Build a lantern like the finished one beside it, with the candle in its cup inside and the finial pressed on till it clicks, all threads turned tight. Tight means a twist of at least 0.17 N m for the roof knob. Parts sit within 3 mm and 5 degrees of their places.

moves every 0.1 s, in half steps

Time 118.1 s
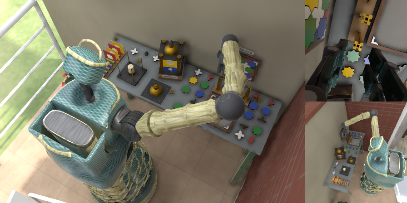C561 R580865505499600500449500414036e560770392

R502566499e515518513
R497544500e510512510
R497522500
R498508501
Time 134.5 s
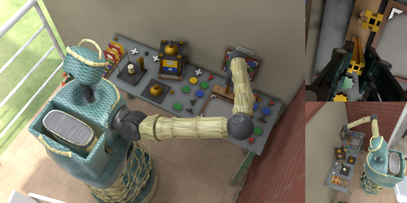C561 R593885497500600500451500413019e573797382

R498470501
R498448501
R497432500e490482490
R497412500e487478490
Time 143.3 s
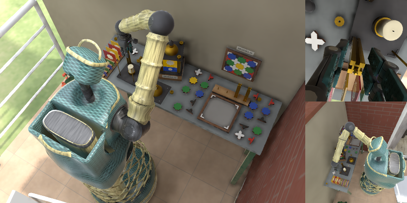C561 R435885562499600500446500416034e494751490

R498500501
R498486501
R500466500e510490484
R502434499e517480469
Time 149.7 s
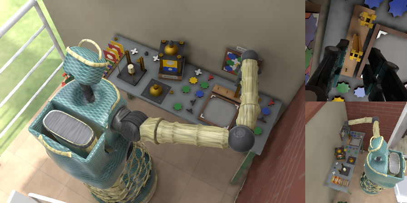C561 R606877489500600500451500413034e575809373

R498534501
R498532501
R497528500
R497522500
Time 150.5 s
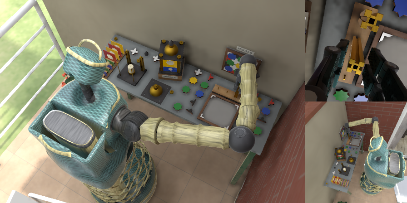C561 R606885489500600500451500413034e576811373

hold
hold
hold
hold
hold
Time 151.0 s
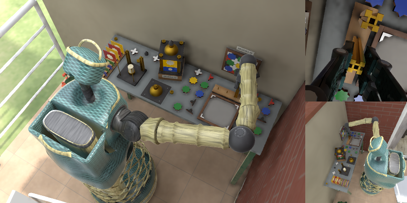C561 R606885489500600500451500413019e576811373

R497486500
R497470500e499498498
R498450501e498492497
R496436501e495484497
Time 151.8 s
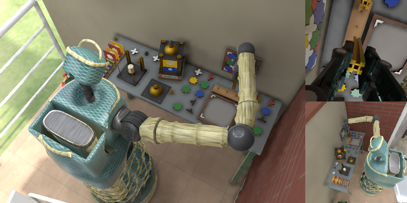C561 R596861491500600501451501413019e573804372

R402464521
R396476523e499486511
R393484522500502500500e504498515
R396488523e500486520
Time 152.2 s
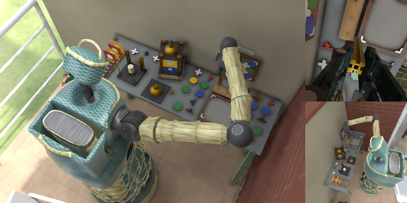C561 R574855496501600500450501413019e573801375

R394486524e494468525
R392484524500500503500e489456529
R392484524500502503500e489456531
R393484523
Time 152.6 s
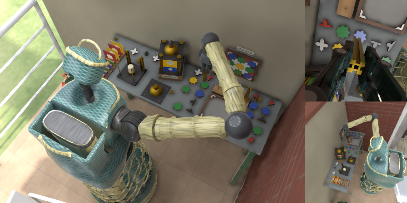C561 R552851501501600500449500414019e571792381

R394486524
R394486524
R394486524501502502500e480448546
R393484523e480450549
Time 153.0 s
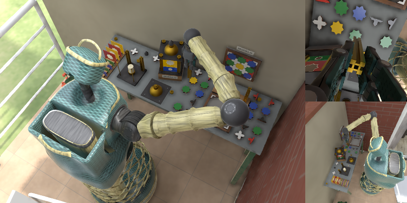C561 R529848506501600500449501414019e566780390

R394484524e473446554
R394486524e467444556
R392486524e464444558
R393484523501502502500e463444560
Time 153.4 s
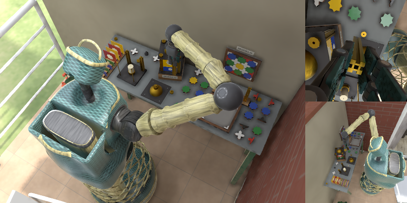C561 R507844510501600500448501414019e559767402

R394484524e457444562
R394486524e454446564
R393486525e451448564
R393486525500502503500e446450565
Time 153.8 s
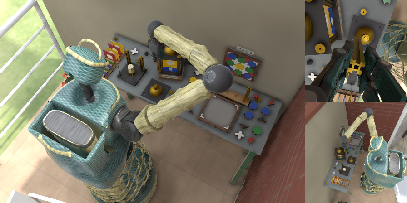C561 R487841515501600501448501415019e549755416

R394486524e444452564
R394484524e440454562
R394484524e438458561
R394486524e436462560
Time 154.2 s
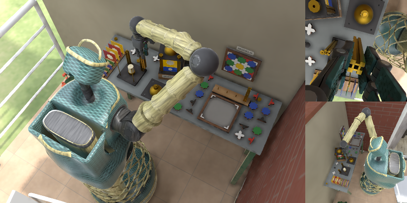C561 R464838520501600500447501415019e535744429

R402490524501502502500e437466556
R412496521e444474552
R433514515
R453534511
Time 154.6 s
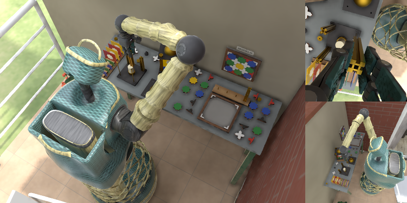C561 R445838524501600501446501416019e523738441

R476542508
R491538505
R497522500
hold
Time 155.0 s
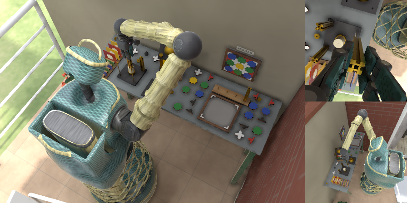C561 R443844524500600501446501416019e520738446

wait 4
R500502500
hold
hold
R500502500
hold
hold
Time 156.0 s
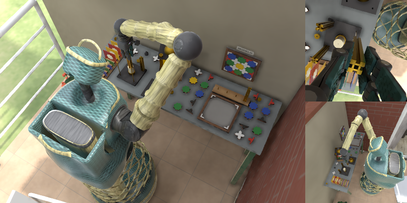C561 R443845524500600501446501416019e520738446

R500510500
R501516502
R501520502
R498518501
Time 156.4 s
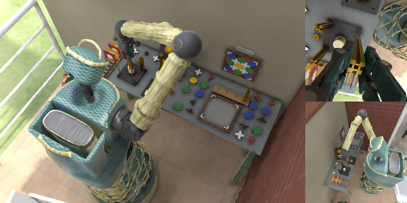C561 R443848525500600501446500416019e520739447

R497512500
hold
hold
hold
R500516500
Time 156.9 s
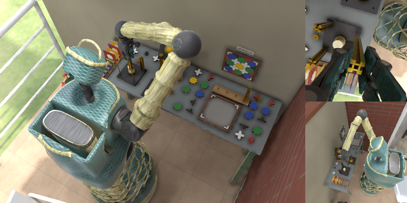C561 R443849525500600501446501416019e520739448

R500532500
R500554500e503514530
R500570500501498502500e501516540
R500580503e492514545
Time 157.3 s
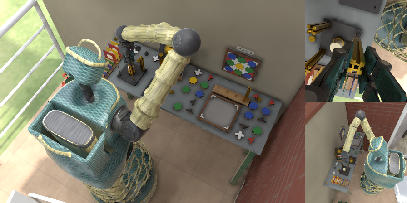C561 R443857525500600501447501416019e519741454

R498582501e486512547
R498582501
R500576500501500502500
R500562500
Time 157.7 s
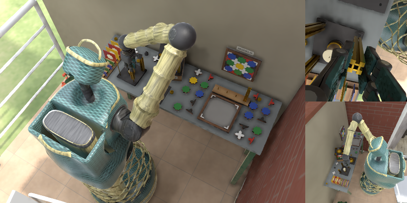C561 R443877525499600501447501415019e515743464

R500546500
R498532501
R500524500e496508518
R500514500497500500500e501508512
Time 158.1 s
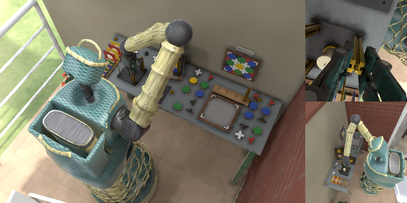C561 R443884525499600502447501415019e513745470

Re503506508
R500502500497500500500
hold
hold
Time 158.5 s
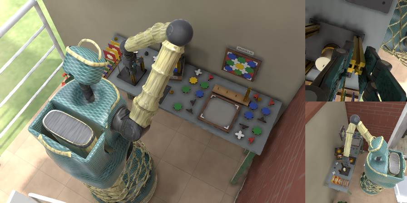C561 R443885525499600500447500415019e513746471

R499502498499500498515
hold
hold
hold
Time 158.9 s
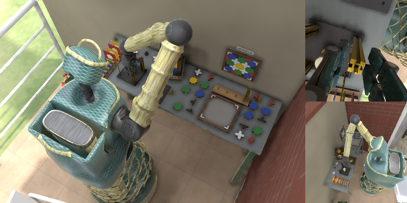C561 R443885525500600500447500415034e513745471

R500500500
R500486500
R500468500
R502442499
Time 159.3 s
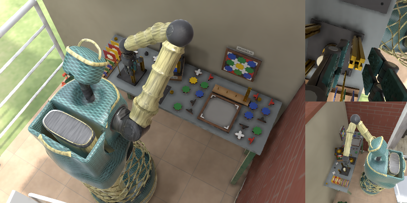C561 R443881525500600500447500415034e514745468

R504428499e528490448
R516440498500504500500
R534462491500508500500
R557484486498514501500
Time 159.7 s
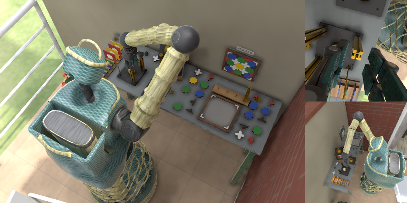C561 R447869524500600500444500417034e520742457

R578496480498520501500
R596500476500526500500e551508429
R603502476502526499500e554512423
R603502476499526498500e551514422
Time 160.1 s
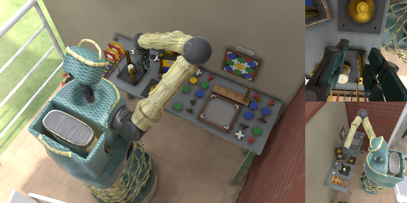C561 R466868519498600501431499427034e531744441

R604502474499526498500e545514422
R604500474499526498500e540514421
R604500474500528497500e537518420
R604500474500528497500e535520422
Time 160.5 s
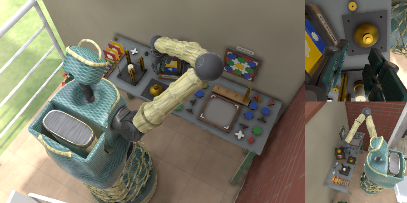C561 R486868514498600500420499440034e542749424

R604502474499526498500e531522425
R606502476499526498500e527522428
R606502476499526496500e525524432
R606500476499528496500e522524434
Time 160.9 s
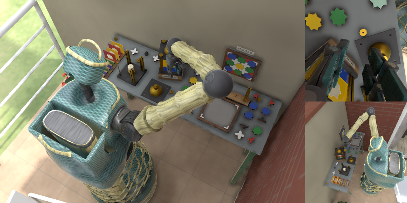C561 R509868508498600500410498457034e549755407

R604500474499528498500e518524438
R604500474499526498500e516524442
R606500476500526497500e514524446
R606500476499526496500e512524450
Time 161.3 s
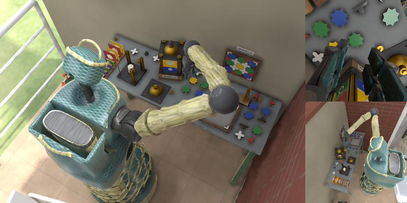C561 R532867503498600500403498476034e553761393

R606500476498526497500e510522457
R606500476499526498500e508520461
R606500476499528498500e507518467
R606500476499528496500e508518471
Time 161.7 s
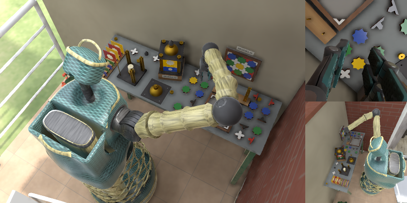C561 R557867496498600500400498498034e556767384

R606500476499526496500
R606500476500526497500
R607500475499528498500e506514485
R607500475499526498500e508516491
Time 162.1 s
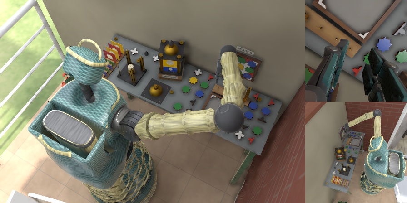C561 R577867492499600501401499516034e558771379

R608500476498526497500e509514495
R606500476499528496500e508512501
R603500476500528497500e508510504
R597498478499524498500e509510508
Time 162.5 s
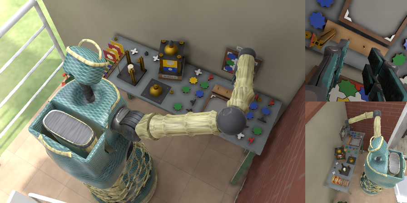C561 R603867485499600501407499537034e560774378

R586500481499522498500e510510513
R567508485500518497500e509510511
R545516490499512496500e507508509
R523524494
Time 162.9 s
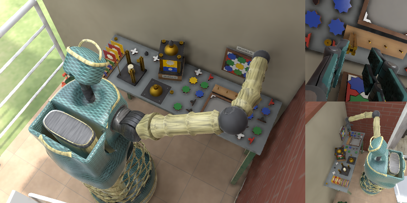C561 R617869482499600501413499549034e562777380

R509528498499502498500
R503522500
hold
hold
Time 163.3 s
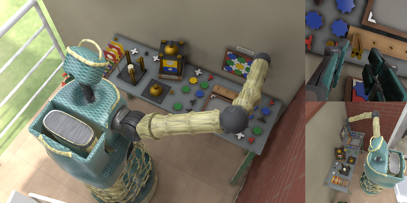C561 R619873481500600500413500550034e563778382

hold
hold
hold
R496500501
hold
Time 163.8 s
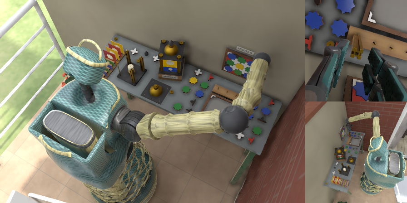C561 R619873481500600500413500550034e563778381

hold
hold
hold
R500510500500502500500
R498522501
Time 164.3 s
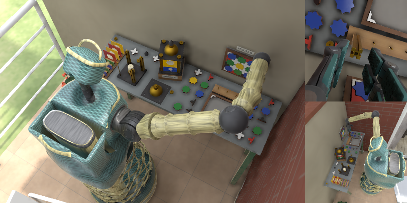C561 R619874481500600500414500550034e563778382

R498530501500502500500
R498534501e508514501
R497534500e510516500
R497532500e508512501
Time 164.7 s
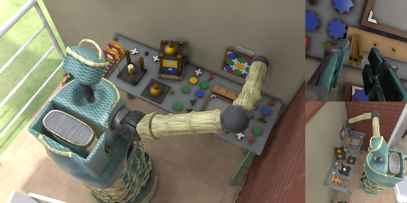C561 R619880482500600500414500551034e565781383

R498528501
R498524501
R500514500
hold
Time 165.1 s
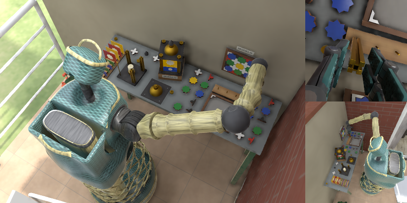C561 R619885482500600500414500551034e566782384

R497500500
R496500501502500499474
hold
R498500501500500500500
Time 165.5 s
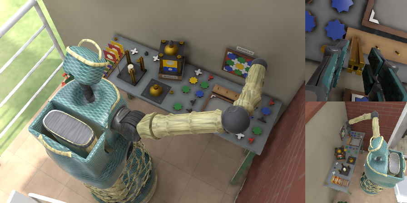C561 R619885482500600500414500551034e566782383

hold
hold
hold
hold
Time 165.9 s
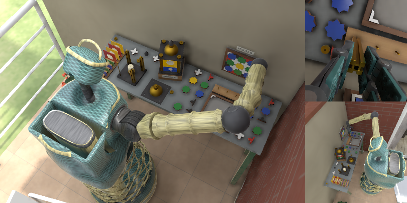C561 R619885482500600500414500551019e566782383

hold
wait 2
R498484501
R498466501
R497446500e487484490
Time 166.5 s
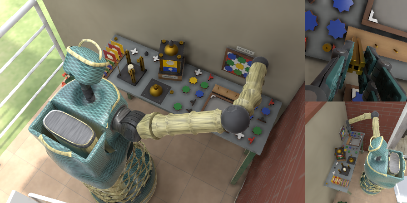C561 R619880482500600500414500551019e565780383

R493430501e485480487
R477416506e477468487
R459414512e473460491
R444432516499492498500e474466493
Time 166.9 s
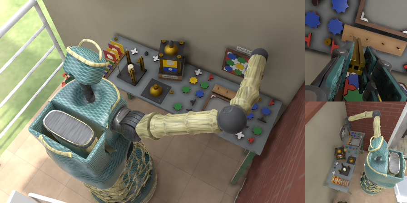C561 R613863483501600501414500551019e561774380

R434456519498484501500e482478494
R422474523498478501500e485482494
R413484528500474500500e488482497
R401488529501474502500e487482500
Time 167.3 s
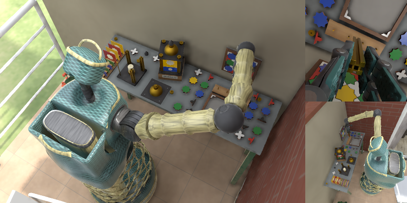C561 R598858487501600500407501538019e557769379

R394486530501476502500e487482503
R392488531500476500500e486480508
R391488532501476502500e485478514
R391490532500476503500e488480517
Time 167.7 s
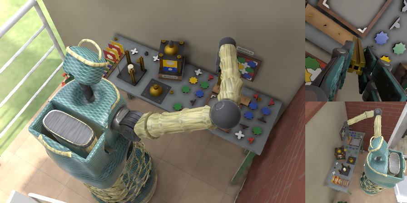C561 R572855495501600500402501518019e553764380

R392488531500476503500e489478521
R392488531501476502500e487476525
R391488532501476502500e485476529
R391488532501476502500e484476535
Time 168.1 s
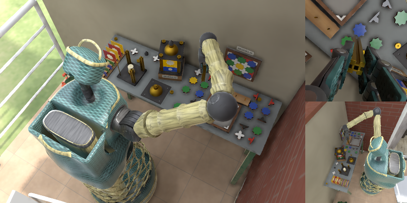C561 R552852501501600500400501502019e550758386

R392488531500476503500e484474538
R391488532500476503500e483472544
R392488534501476502500e496490544
R391488532501476502500e526522543
